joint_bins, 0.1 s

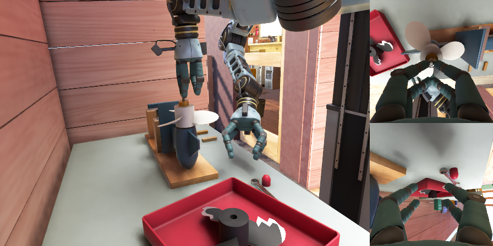R joints 12 48 -81 111 -22 -23 -37, 291 -28 77, 43 63 -64, -82 57 0, 50, tips 19 -33 131, 19 33 131, -19 33 131, -19 -33 131. L joints 57 -5 -72 78 53 -101 159, 405 -102 243, 0 0 -100, -10 -100 0, 6, tips 19 11 131, 19 -11 130, -19 -5 128, -19 5 128. Torso joints 839. Base. Camera 605 536 355, -26 -92 -29, -96 29 -7

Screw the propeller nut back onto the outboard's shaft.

128 128 128 128 128 128 128 115 128 128 128 128 128 128 128 128 128 128 128 128 127 128 127 127 127 129 127 0 128 128 128 128 128 128 128 128 128 128 128 128 128 128 128 128
